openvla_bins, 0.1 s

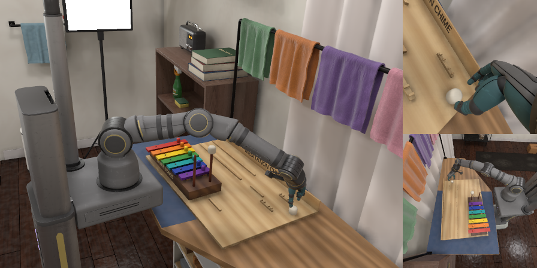R 328 235 1310, -5 90 44, 67 -30 68, 26, tips 12 13 104, 12 66 105, 5 37 62. Base. Camera 838, 4 -90 -44

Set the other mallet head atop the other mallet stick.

128 133 130 128 128 128 83 128 128 128 128 128 128 128 128 128 128 128 128
